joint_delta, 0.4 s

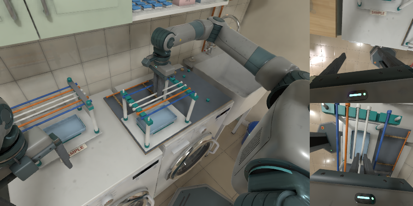R joints 96 30 -86 111 -82 95 9, 540 -102 215, 0 -1 -100, 95 -31 0, 16. L joints 114 67 -101 107 -78 98 -140, 532 435 265, 0 0 -100, 0 -100 0, 128. Torso joints 732. Base. Camera 232 421 736, 37 -61 -70, -81 -58 7

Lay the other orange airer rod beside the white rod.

R528503508472493520469500 B500500500
